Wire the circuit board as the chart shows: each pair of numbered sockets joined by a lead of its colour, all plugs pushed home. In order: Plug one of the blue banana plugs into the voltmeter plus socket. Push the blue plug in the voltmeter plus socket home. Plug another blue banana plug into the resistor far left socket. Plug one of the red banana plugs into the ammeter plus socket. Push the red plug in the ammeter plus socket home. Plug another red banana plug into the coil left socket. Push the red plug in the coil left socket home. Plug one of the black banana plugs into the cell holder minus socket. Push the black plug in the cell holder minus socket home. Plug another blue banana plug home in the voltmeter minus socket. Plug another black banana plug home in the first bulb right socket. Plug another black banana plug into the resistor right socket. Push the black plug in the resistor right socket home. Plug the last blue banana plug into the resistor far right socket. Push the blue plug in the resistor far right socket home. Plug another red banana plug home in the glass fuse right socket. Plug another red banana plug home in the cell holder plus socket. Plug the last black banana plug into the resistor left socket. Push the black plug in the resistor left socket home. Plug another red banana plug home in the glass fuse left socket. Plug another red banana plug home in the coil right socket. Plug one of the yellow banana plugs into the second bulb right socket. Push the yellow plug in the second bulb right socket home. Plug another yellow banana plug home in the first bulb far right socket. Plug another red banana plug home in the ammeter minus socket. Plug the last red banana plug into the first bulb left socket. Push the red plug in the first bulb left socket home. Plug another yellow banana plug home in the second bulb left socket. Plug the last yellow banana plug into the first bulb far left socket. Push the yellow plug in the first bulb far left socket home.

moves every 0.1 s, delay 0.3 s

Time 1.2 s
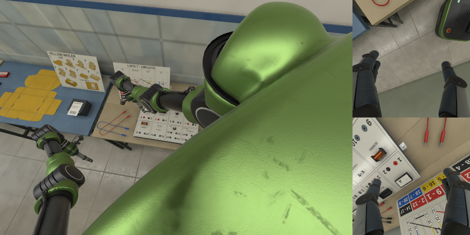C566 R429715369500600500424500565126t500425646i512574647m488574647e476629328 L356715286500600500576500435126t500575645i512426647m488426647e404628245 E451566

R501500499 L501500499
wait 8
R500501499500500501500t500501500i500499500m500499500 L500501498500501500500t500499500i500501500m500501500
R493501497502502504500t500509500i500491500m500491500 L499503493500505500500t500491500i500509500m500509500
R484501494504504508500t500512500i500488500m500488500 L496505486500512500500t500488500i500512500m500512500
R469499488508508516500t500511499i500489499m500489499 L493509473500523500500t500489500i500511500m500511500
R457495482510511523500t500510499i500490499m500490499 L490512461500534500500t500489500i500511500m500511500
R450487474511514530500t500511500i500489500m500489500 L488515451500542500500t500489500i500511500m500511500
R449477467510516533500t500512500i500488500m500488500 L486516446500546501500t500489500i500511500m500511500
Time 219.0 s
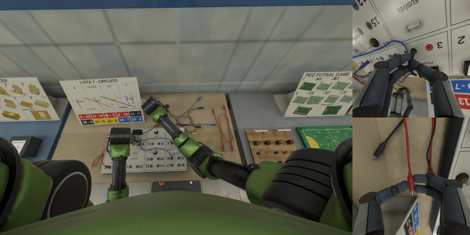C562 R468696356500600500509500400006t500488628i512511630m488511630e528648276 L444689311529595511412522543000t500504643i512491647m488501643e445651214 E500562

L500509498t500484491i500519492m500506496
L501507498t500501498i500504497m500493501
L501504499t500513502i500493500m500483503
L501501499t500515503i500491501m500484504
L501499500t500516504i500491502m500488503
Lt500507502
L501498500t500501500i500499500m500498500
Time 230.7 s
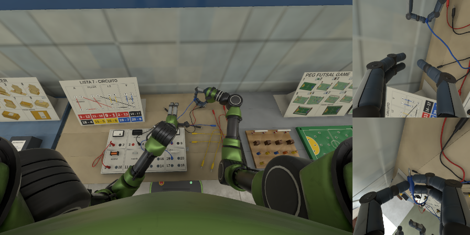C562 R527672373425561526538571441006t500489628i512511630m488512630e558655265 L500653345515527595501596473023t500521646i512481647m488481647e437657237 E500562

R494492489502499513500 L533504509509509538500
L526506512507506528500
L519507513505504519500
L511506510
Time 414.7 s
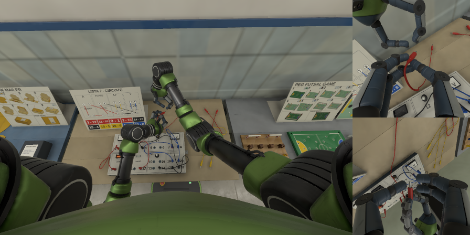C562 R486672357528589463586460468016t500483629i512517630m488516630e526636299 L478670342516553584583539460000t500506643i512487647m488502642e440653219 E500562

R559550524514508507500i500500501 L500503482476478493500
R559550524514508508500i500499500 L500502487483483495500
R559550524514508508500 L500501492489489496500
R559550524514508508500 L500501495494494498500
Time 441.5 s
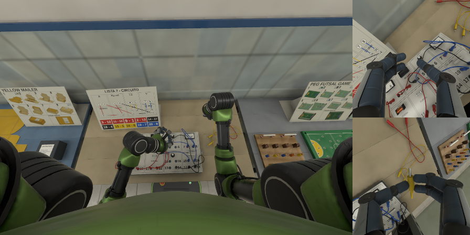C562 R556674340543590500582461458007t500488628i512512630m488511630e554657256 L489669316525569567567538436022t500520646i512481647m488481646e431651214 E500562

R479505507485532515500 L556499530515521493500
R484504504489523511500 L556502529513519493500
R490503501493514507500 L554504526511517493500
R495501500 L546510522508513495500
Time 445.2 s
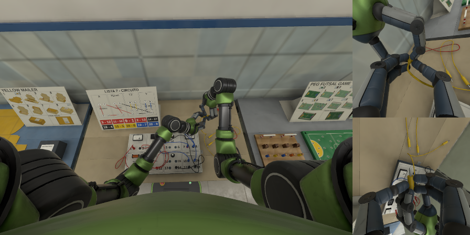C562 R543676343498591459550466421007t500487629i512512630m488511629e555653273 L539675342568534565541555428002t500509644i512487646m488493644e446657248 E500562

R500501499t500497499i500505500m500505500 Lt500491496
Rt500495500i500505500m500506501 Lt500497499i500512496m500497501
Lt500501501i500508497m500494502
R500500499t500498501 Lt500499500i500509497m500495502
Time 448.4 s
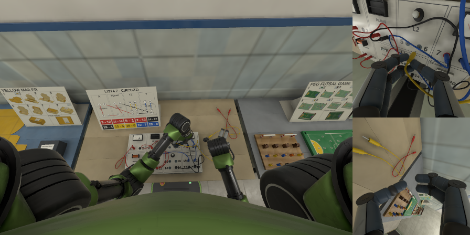C562 R567686318544554572505419558015t500483630i512515630m488515630e566647205 L500700309464592481592538509000t500507643i512487647m488500641e450657253 E500562

R509521473477462480500
R508521473476462481500
R507521474475462482500
R506521474475462482500
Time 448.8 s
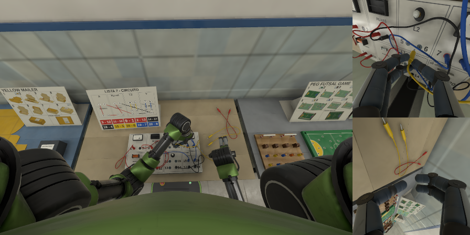C562 R570692310525562574458438566015t500483630i512515630m488515630e565641195 L500700310464591481592539509000t500509645i512489646m488497643e450657253 E500562

R506521475474462482500
R506521475474463483500
R506521476473463484500
R505521477473462484500
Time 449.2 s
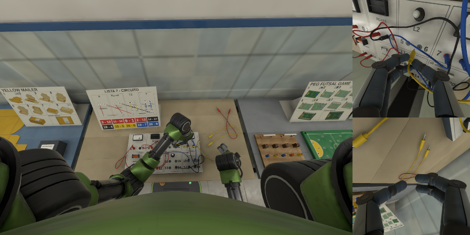C562 R572699301510577563422467553015t500483630i512515630m488515630e559638190 L500700310464591481592539509000t500509645i512489646m488497643e450657253 E500562

R504521477473462485500
R504521478474461485500
R503521478474461486500
R502521479475462487500
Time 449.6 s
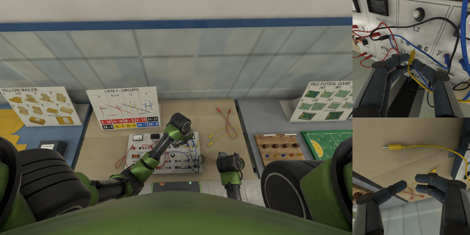C562 R574706293503592540402495520015t500483630i512515630m488515630e555638189 L500700310464591481592539509000t500509645i512489646m488497643e450657253 E500562

R502519481478467489500
R501516485483473491500
R501511490489482494500
R500507494494489497500
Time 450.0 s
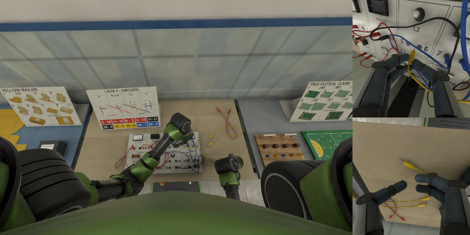C562 R575713285507599514404510475015t500483630i512515630m488515630e557638190 L500700310464591481592539509000t500509645i512489646m488497643e450657253 E500562

hold
hold
hold
hold
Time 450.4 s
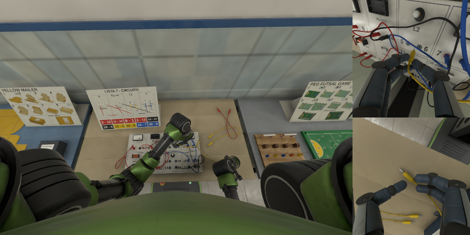C562 R576717281514599501414512451015t500483630i512515630m488515630e560638190 L500700310464591481592539509000t500509645i512489646m488497643e450657253 E500562

R499501499 L499501500
R497501499 L497501499 B500497500
R494501500 L494501499 B500494500
R491501500 L491501499 B500492500
R488501500 L489501500 B500490500
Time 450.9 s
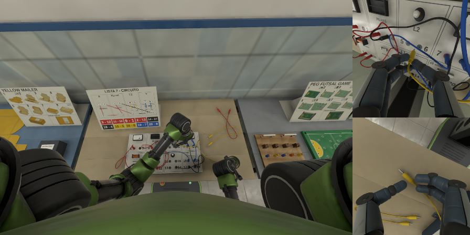C562 R576717280514599500415512449015t500483630i512515630m488515630e560638190 L500700310464591481592539509000t500509645i512489646m488497643e450657253 E500562

R485501500 L485501500 B500487500
R482501500 L482501500 B500486500
R481501500 L481501499 B500485500
R480501500499500500500 L481501499 B500485500
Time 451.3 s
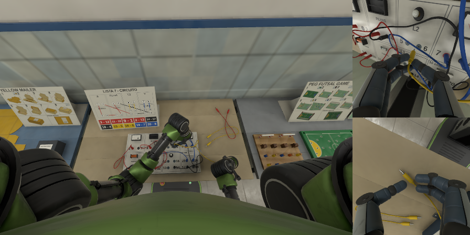C562 R574717280514599500415512449015t500483630i512515630m488515630e566638191 L498700309464591481592538510000t500509645i512489646m488497643e449657252 E500562

R480501500 L481501499 B500485500
R482501500 L481501500 B500486500
R483501499 L483501500 B501488500
R485501499500500500500 L485501500 B501490500
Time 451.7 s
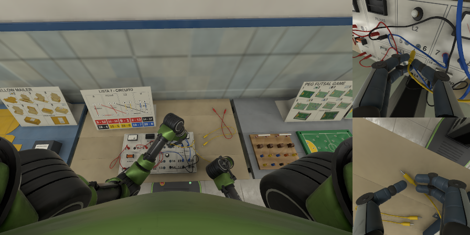C562 R567717280514599500415512449015t500483630i512515630m488515630e577639196 L492700309464591481592538509000t500509645i512489646m488497643e446657249 E500562

R487501500 L488501499 B500492500
R491500500 L491501500 B500494500
R495500499 L495500499
hold
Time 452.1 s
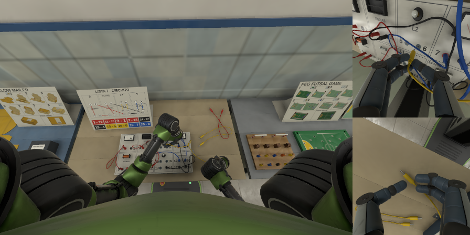C562 R562717280514599500415512449015t500483630i512515630m488515630e584641202 L486700309464591481592538510000t500509645i512489646m488497643e444657247 E500562

R498501500 L498501500
hold
hold
hold
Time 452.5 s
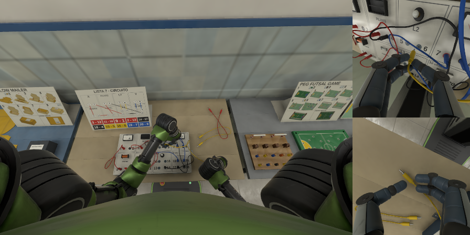C562 R559717280514599500415512449015t500483630i512515630m488515630e586641205 L484700309464591481592539509000t500509645i512489646m488497643e444657246 E500562

R500501500500497500500 L500502500499500498500
R501502501499494501500 L499504500498500496500
R501503502499488502500 L497506501496500492500
R502505502498484503500 L496509501495500489500
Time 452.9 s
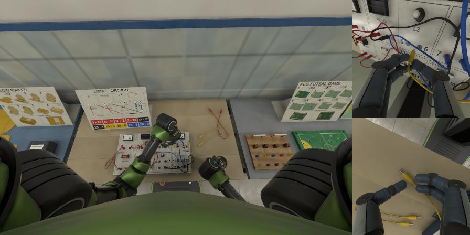C562 R559717280514599500415512449015t500483630i512515630m488515630e586641205 L484700309464591481592539509000t500509645i512489646m488497643e444657246 E500562

R502506503498479503500 L496511502494500487500
R503507504498477504500 L497512501494500487500
R504507504498475504500 L498512501
R503507504498475504500 L498512500497500494500
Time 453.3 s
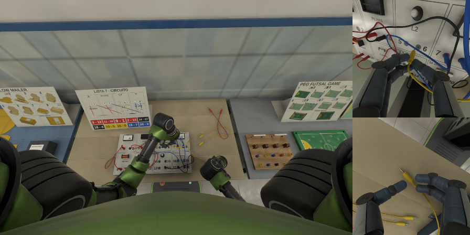C562 R560718281512599500420510440015t500483630i512515630m488515630e586640202 L484702309470593478594532508000t500509645i512489646m488497643e444657245 E500562

R503507503498475504500 L499512500
R503507503498476504500 L500513500
R503510503499479504500 L500513500
R503512504500483503500 L501514500t500487494i500513496m500501500
